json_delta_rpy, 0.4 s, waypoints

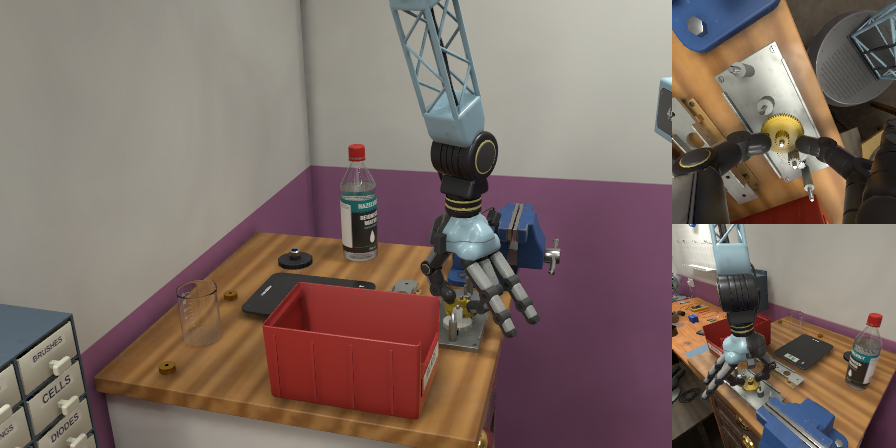R 433 -218 35, 0 -1 -100, -68 73 -1, 28, tips 0 -27 158, 30 125 157, 0 24 161, -30 124 157. Camera 588 925 643, 5 -93 -36, -100 -3 -5

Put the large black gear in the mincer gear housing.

{"arm": {"position": {"x": 0.2, "y": -0.1, "z": 38.9}, "rotation": {"roll": -0.1, "pitch": 0.0, "yaw": -0.1}, "thumb": {"thumb_x": 0.0, "thumb_y": 0.2, "thumb_z": 0.0}, "index": {"index_x": 0.0, "index_y": -0.2, "index_z": 0.2}, "middle": {"middle_x": 0.0, "middle_y": 0.2, "middle_z": 0.0}, "ring": {"ring_x": 0.0, "ring_y": 1.2, "ring_z": -0.2}}}
